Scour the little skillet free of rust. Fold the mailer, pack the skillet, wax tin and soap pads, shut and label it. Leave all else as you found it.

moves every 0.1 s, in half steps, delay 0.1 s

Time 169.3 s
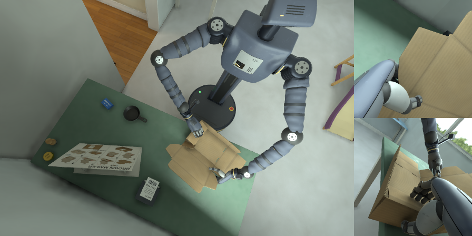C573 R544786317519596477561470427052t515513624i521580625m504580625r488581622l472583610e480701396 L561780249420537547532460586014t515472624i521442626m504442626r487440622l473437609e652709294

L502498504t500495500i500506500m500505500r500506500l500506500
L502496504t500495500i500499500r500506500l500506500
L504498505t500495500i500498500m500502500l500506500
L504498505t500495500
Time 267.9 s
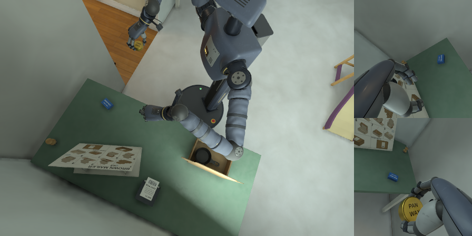C573 R451710425493600495417491445049t515513625i524576626m506578625r490543556l478542551e498636512 L474711321479598505596521480039t515480624i524426625m506426625r490459566l479460559e571698275

B479500501
B487500500
B495500501
B500500506
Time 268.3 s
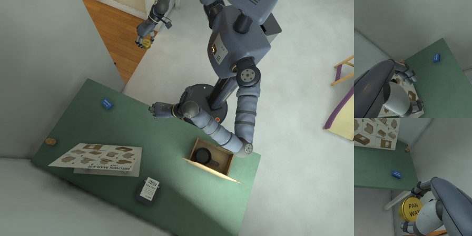C573 R461710428493600495417491445049t515513625i524576626m506578625r490543556l478542551e507636515 L484711324479598505596521480039t515480624i524426625m506426625r490459566l479460559e580698278

B501500515
B501500525
B500500534
R504500498 B500500543
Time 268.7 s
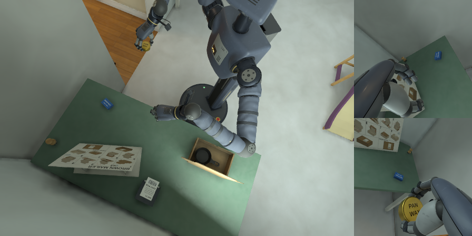C573 R459711422493600495419492442049t515513625i524576626m506578625r490543556l478542551e504636511 L486711320480598504597521484039t515480624i524426625m506426625r490459566l479460559e586698278

L504502498 B500500551
B500500558
R499504497 L501502498 B500500564
B500500569
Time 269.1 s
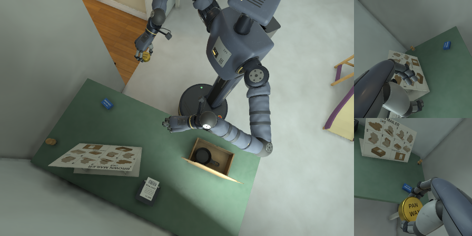C573 R460711403494600494429492431049t515513625i524576626m506578625r490543556l478542551e491636497 L503711306479598501598521499039t515480624i524426625m506426625r490459566l479460559e607698279

B500500574
L503502499 B500500577
B500500579
B500500581
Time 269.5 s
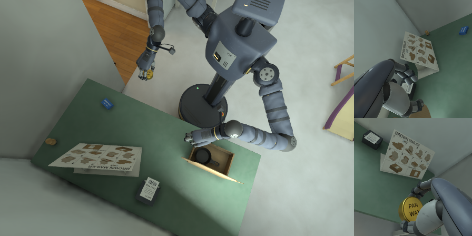C573 R467711374495600493446492417049t515513625i524576626m506578625r490543556l478542551e475636473 L530711289480598496596521520039t515480624i524426625m506426625r490459566l479460559e637698286

B500500581
B500500580
B500500578
B500500575
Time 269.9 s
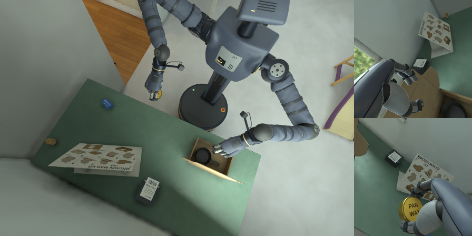C573 R481711346497600492467492406049t515513625i524576626m506578625r490543556l478542551e465636444 L562711278481598491588521543039t515480624i524426625m506426625r490459566l479460559e668698302

B500500570
B500500564
B500500558
B500500551
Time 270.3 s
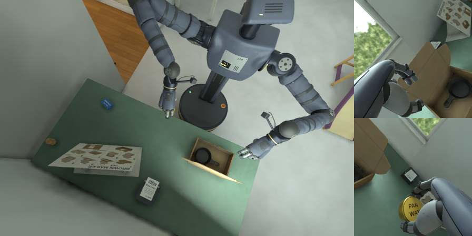C573 R499711324499600492488492401049t516513625i524576626m506578625r490543556l478542551e462636417 L593711276483598488577521561039t515480624i524426625m506426625r490459566l479460559e691698321

L497502501 B500500543
R499502502 B500500534
B500500525
B500500516
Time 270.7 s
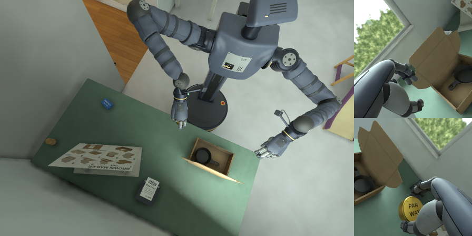C573 R512711313500600492502492400049t516513625i524576626m506578625r490543556l478542551e464636400 L612711278485598485568521570039t515480624i524426625m506426625r490459566l479460559e703698336

R496502502 L497500501 B500500507
hold
L497502501
hold
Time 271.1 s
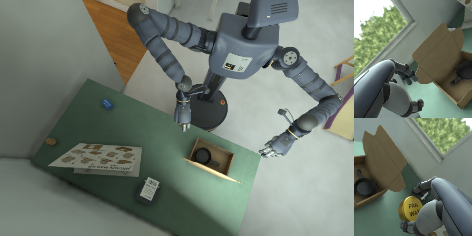C573 R515711311500600492505492400049t516513625i524576626m506578625r490543556l478542551e464636396 L616711278486598485566521572039t515480624i524426625m506426625r490459566l479460559e705698339

hold
hold
R500504500 L500504500
R500514500e501510503 L500514500e498512499
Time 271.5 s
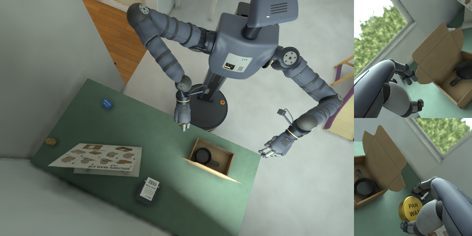C573 R515711311500600492505492400049t516513625i524576626m506578625r490543556l478542551e464636396 L615711278486598485566521572039t515480624i524426625m506426625r490459566l479460559e705698339

R500530500e501526503 L500530500e498526499
R500544500e501538503 L500542500e500538500
R500552500e500542500 L500552500e502542501
R502552501e500542500 L500552500e500542500
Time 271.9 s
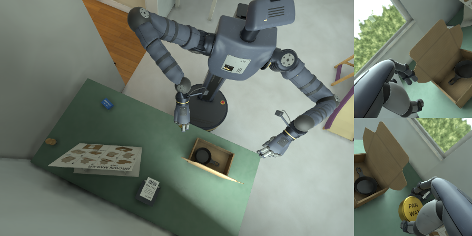C573 R515716311500600492505492400049t516513625i524576626m506578625r490543556l478542551e464641396 L615717278486598485566521572039t515480624i524426625m506426625r490459566l479460559e705703339

R502546501e500540500 L500548500e500542500
R500542500e502538501 L502542501e500538500
R500540500e502538504 L499540502e499538497
R500544500e501540503 L500544500e499542497
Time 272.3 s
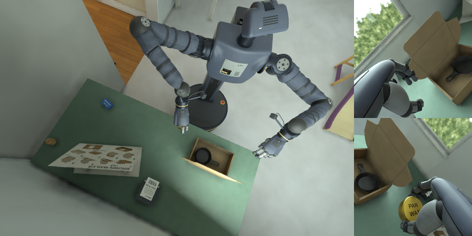C573 R515727311500600492505492400049t516513625i524576626m506578625r490543556l478542551e464651396 L615727278486598485566521572039t515480624i524426625m506426625r490459566l479460559e705713339

R500544500e501540503 L500544500e498542499
R500544500e501538503 L500544500e498540499
R502540501e502536504 L499540502e499538497
R502530501e502534508 L500530500e498536496
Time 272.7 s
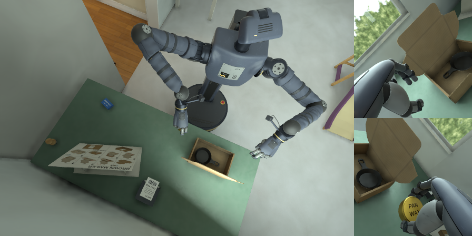C573 R515736311500600492505492400049t516513625i524576626m506578625r490543556l478542551e464660396 L615736278486598485566521572039t515480624i524426625m506426625r490459566l479460559e705722339

R500516500e502520508 L502516501e498522496
hold
hold
hold
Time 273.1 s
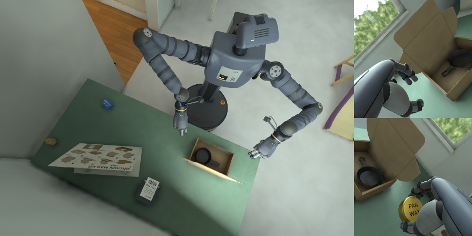C573 R515740311500600491505491400049t516513625i524576626m506578625r490543556l478542551e464665397 L615740278486598485566521572039t515480624i524426625m506426625r490459566l479460559e705727339

hold
hold
R499502502
R492500502
R477498502497502501500
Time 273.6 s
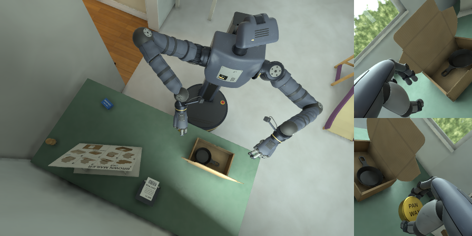C573 R515740311500600492505492400049t516513625i524576626m506578625r490543556l478542551e464665397 L615740278486598485566521572039t515480624i524426625m506426625r490459566l479460559e705727339

R465494504496504502500
R453492508496506502500e488510542
R443492509494508501500e485516550
R436494512493506503500e481526557
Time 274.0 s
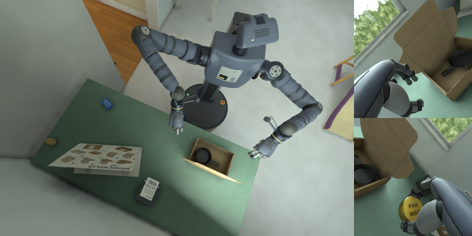C573 R507738312499599489502489401049t516513625i524576626m506578625r490543556l478542551e461667403 L615740278486598485566521572039t515480624i524426625m506426625r490459566l479460559e705727339

R433498517492506505500e476536561
R432504521490506505500e475548562
R437514522490502505500e475562562
R451524519490498505500
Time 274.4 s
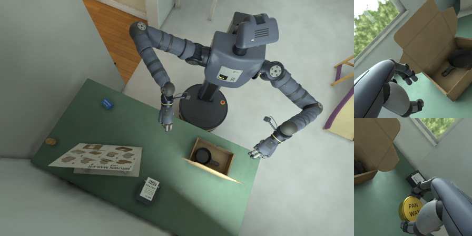C573 R493737315496598483498483402049t516513625i524576626m506578625r490543556l478542551e456676416 L615740278486598485566521572039t515480624i524426625m506426625r490459566l479460559e705727339

R469530511487494506500e476590542
R490530505490492505500e478600524
R502526501492492505500e483604513
R502518501493494503500e490610505 Le498500499
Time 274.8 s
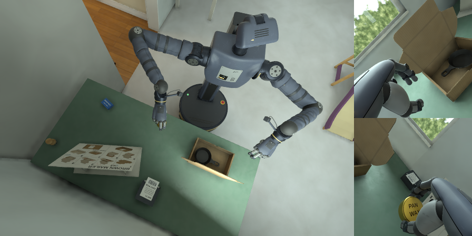C573 R485742317494596474502474403049t516513625i524575626m506578625r490543556l478542551e450696425 L615740279486598485566521572039t515480624i524426625m506426625r490459566l479460559e705727339

R504510498496496502500e496608495
R512510496497494501500e500560488 L500502500
R520516494496490502500e498504496
R532522490493484503500t501531493m500484496e499504490
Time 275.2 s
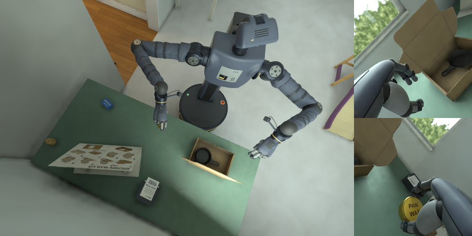C573 R487745316494595470507471405049t516513625i524575626m506578625r490543556l478542551e449717424 L615740278486598485566521572039t515480624i524426625m506426625r490459566l479460559e705727339

R549524481489478503500e500536481
R568524474487470501500e504556460
R583520469487466501500e506562449
R590510469487466501500e509558440
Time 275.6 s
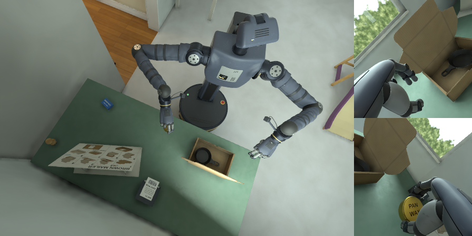C573 R497750313497593463523465409049t515513625i524576626m506578625r490543556l478542551e449723419 L615740278486598485566521572039t515480624i524426625m506426625r490459566l479460559e705727339

R592504473488468500500e510546438
R588500477491470499500e510534438
R580496481492472497500e512526444
R570496487492474497500e510516454
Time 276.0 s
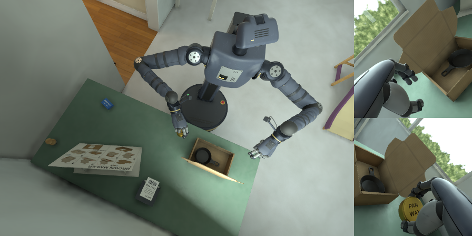C573 R517750306507590456544458421049t515513625i524576626m506578625r490543556l478542551e452734406 L615740278486598485566521572039t515480624i524426625m506426625r490459566l479460559e705727339

R557496491494480499500e511514460
R544496494497486498500e508508468
R530498497498490499500
R514500500498494499500
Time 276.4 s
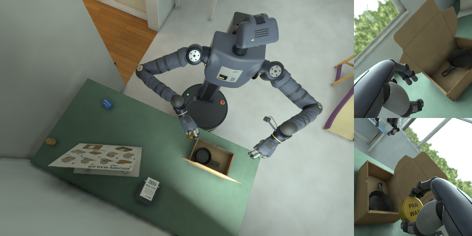C573 R531749304515588454555454430049t515513625i524576626m506578625r490543556l478542551e454738397 L615740278486598485566521572039t515480624i524426625m506426625r490459566l479460559e705727339

hold
hold
hold
hold
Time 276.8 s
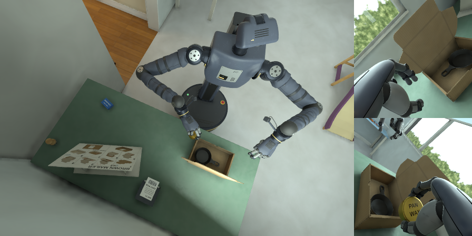C573 R533749304516587454557454432049t515513625i524576626m506578625r490543556l478542551e455738396 L615740278486598485566521572039t515480624i524426625m506426625r490459566l479460559e705727339

hold
hold
R501502503
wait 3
R538512477511494505500
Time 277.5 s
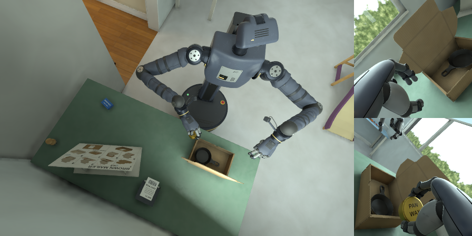C573 R533749304516587454557454432049t515513625i524576626m506578625r490543556l478542551e455738396 L615740278486598485566521572039t515480624i524426625m506426625r490459566l479460559e705727339

R577524452520488510500
R596528440525484513500
R595530442525484513500
R593528445523484512500
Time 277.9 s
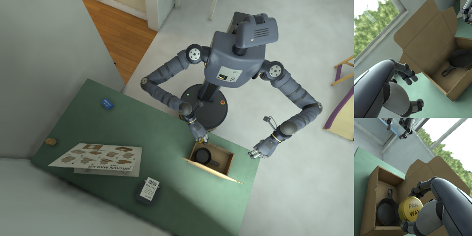C573 R546753296514593466565466432049t515513625i524576626m506578625r490543556l478542551e464743376 L615740278486598485566521572039t515480624i524426625m506426625r490459566l479460559e705727339

R592528447523484512500
R593528445523484512500
R592530444523486512500
R584536449520488513500
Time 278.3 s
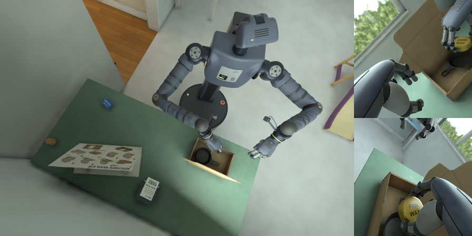C573 R566759285508599486575485436049t515513625i524576626m506578625r490543556l478542551e484742352 L615740279486598485566521572039t515480624i524426625m506426625r490459566l479460559e705727339

R571544457517488511500
R545560474511492505500
R520574487
R504584493500500500500e508528510
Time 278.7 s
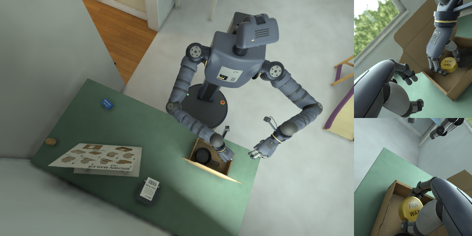C573 R581769276500600500581500442049t515513625i524576626m506578625r490543556l478542551e503740340 L616740278486598485566521572039t515480624i524426625m506426625r490459566l479460559e705727339

R500582500
R499576502
R500566500
R500550500
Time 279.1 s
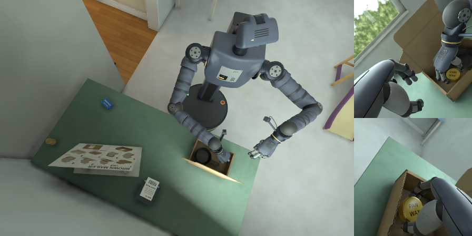C573 R582786276500600500581500442049t515513625i524576626m506578625r490543556l478542551e505747343 L615740278486598485566521572039t515480624i524426625m506426625r490459566l479460559e705727339

R499534502
R498518499
hold
hold
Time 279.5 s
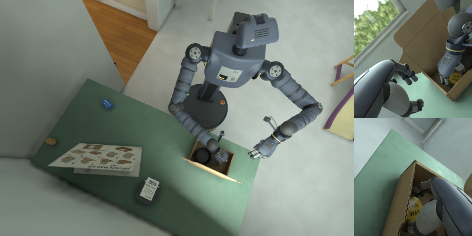C573 R582794276500600500581500442049t515513624i524576626m506578625r490543556l478542551e506751345 L615740278486598485566521572039t515480624i524426625m506426625r490459566l479460559e705727339

Rt502523496i498489498m500487497
Rt500508499i499496499m500496499
Rt500499500i500501500m500501500
Rt500498500i500502500m500502500
Rt500497500i500503500m500503500
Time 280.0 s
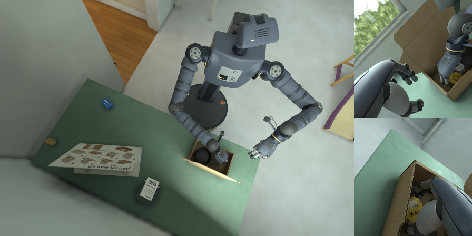C573 R582794276500600500581500442052t515511624i524577626m506579626r490543556l478542551e506751345 L615740278486598485566521572039t515480624i524426625m506426625r490459566l479460559e705727339

Rt500497500i500504500m500504500
Rt500491500i500513500m500511500r500498503l501498503
Rt500491500i500513500m500511500r500497504l501497504
Rt500494500r500499505l500499504
Rr500500503l500499502
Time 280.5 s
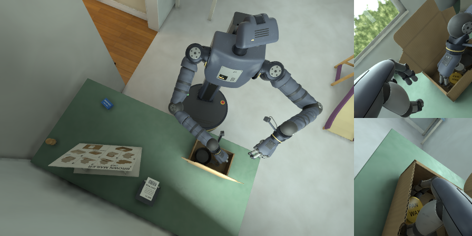C573 R582794276500600500581500442071t515503625i524589626m506589626r490541559l478540553e506751345 L615740278486598485566521572039t515480624i524426625m506426625r490459566l479460559e705727339

Rr500500502l500500502
Rr500500502
R500498500r500500502l501500502
R500478500r500500502
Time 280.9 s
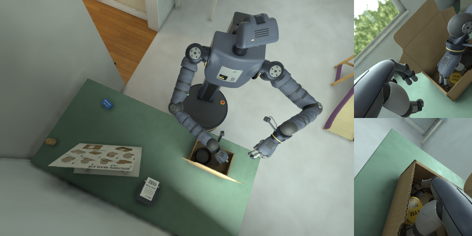C573 R582794276500600500581500442076t515501624i524592626m506592625r490541562l478540556e505751345 L615740278486598485566521572039t515480624i524426625m506426625r490459566l479460559e705727339

R500454500r500500502l500500502
R500436500r500500502l500500502
R499426502r500500502
R498416503500502500500
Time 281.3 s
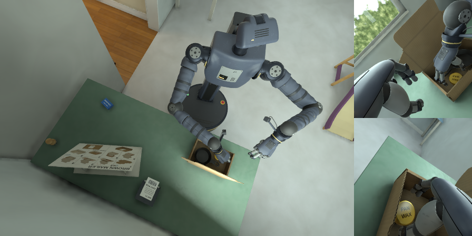C573 R582783276500600500581500442076t515501624i524592626m506592625r490541565l478539559e504747343 L615740278486598485566521572039t515480624i524426625m506426625r490459566l479460559e705727339

R492412505500504500500e483452485
R475424513500512500500
R458446526498520499500
R440468536498528499500
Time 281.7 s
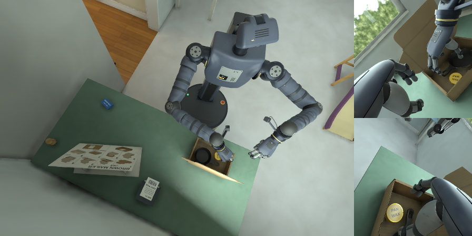C573 R578765278500600499577499436076t515501625i524592626m506592625r490541566l478540559e500739341 L616740278486598485566521572039t515480624i524426625m506426625r490459566l479460559e705727339

R428482540499534497500
R424486542499536497500
R425488545498536499500
R425490545498536499500
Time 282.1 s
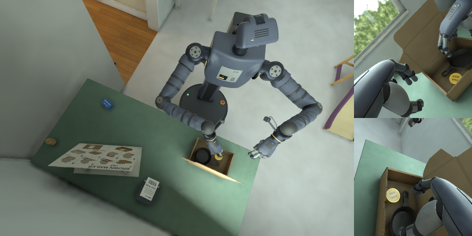C573 R563761286502600497559497419076t515501625i524592626m506592625r490541566l478540559e486739349 L615740278486598485566521572039t515480624i524426625m506426625r490459566l479460559e705727339

R423490544498534499500
R420492545500532500500
R419492544500532500500
R414496543500528500500
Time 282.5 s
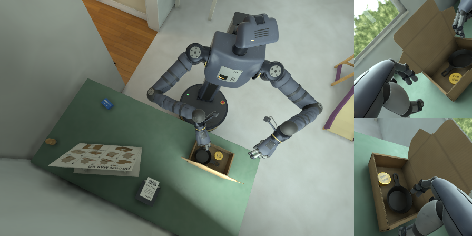C573 R546758296502600495536495407076t515501625i524592626m506592625r490541566l478540559e473740360 L615740278486598485566521572039t515480624i524426625m506426625r490459566l479460559e705727339

R411498544502524501500e445480569
R408502542503522499500e444474578
R405504542503520499500
R403504543502518501500
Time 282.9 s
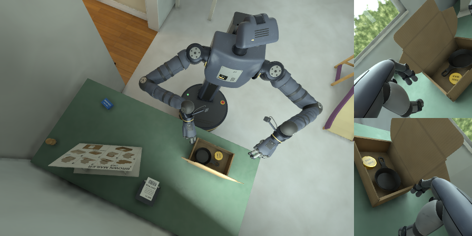C573 R526757305501600495518495402076t515501625i524592626m506592625r490541566l478540559e461736376 L615740278486598485566521572039t515480624i524426625m506426625r490459566l479460559e705727339

R403504543502518501500
R404504541501518498500
R404504541501518498500
R405504542502518501500
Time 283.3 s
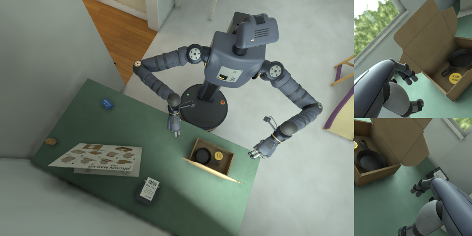C573 R504758314501600495504495400076t515501625i524592626m506592625r490541566l478540559e451729398 L615740278486598485566521572039t515480624i524426625m506426625r490459566l479460559e705727339

R404504544502518501500
R403504543502518501500
R401504542502518501500
R404504541501518498500
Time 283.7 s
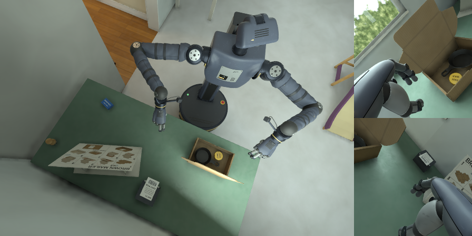C573 R483758324500600496491496401076t515501625i524592626m506592625r490541566l478540559e449716420 L615740278486598485566521572039t515480624i524426625m506426625r490459566l479460559e705727339

R404504541501518498500
R403504543502518501500
R403504543502518501500e520454550
R403506543500518500500e520466543
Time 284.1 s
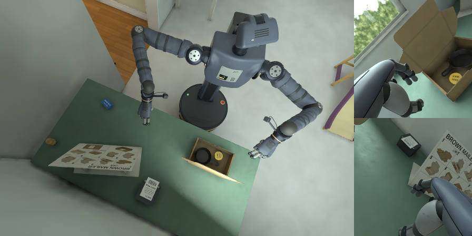C573 R462759333500600497477497403076t515501625i524592626m506592625r490541566l478540559e452701435 L615740278486598485566521572039t515480624i524426625m506426625r490459566l479460559e705727339

R403504543500518500500e519468533
R403504543502520501500
R404506541502520501500
R404504541502518501500
